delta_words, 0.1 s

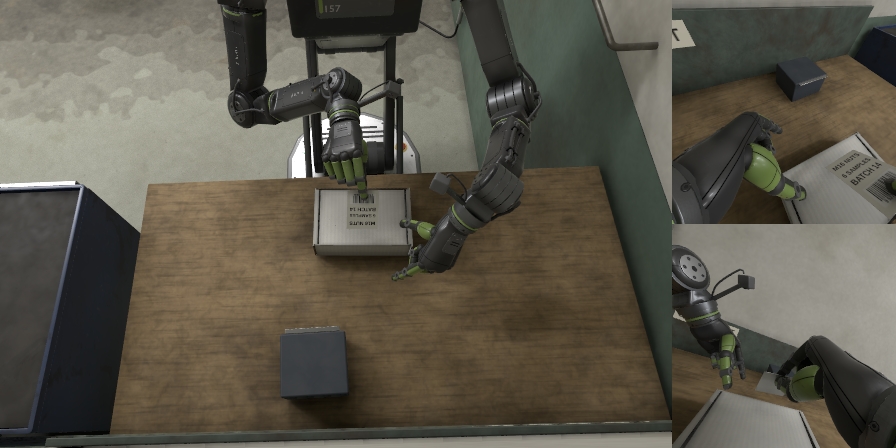R 21 778 396, 21 61 -76, -17 -74 -65, 0, tips 16 43 123, 18 53 125, 6 45 63, -10 43 56, -22 42 51. L 94 839 301, -57 77 27, 18 -20 96, 62, tips 15 6 124, 15 -100 126, 7 -43 75, -10 -40 66, -22 -39 60. Base. Camera 1774, -3 92 39, 100 4 0

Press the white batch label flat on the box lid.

R down 2 tipaway 0t502510496i502487494m500500500r500499500l500500500 L right 0 tipaway 0 close 1t500500500i500500500m500500500r500501499l500500500
